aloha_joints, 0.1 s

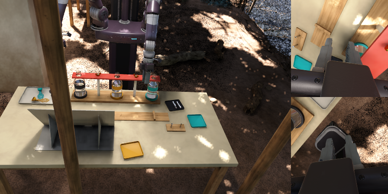R joints 43 23 24 105 0 28 -8, 324 -435 243, 0 0 -100, -59 -81 0, 24. L joints -6 46 3 103 3 11 -71, 541 134 214, 29 -4 -95, -92 -28 -27, 30. Torso joints 778. Base. Camera 1772 -53 1071, -77 13 -62, 8 99 10
[-0.107, 0.802, 0.051, 1.792, 0.055, 0.193, -1.234, 0.32, 0.753, 0.406, 0.412, 1.837, 0.005, 0.486, -0.132, 0.25, 0.778, 0.000, 0.000, 0.000]

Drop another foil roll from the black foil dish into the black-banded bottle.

[-0.022, 0.850, 0.052, 1.728, 0.028, 0.255, -1.043, 0.32, 0.753, 0.413, 0.395, 1.849, 0.004, 0.485, -0.130, 0.25, 0.777, 0.000, 0.000, 0.000]
